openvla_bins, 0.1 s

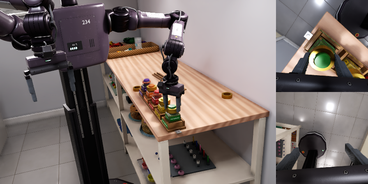R -263 0 835, 10 93 36, -86 26 -44, 110. L 161 74 1249, 10 92 37, -75 -18 64, 57. Base. Camera 639, -10 -93 -36

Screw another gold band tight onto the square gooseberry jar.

128 128 128 128 128 128 255 128 128 128 134 167 144 110 128 128 128
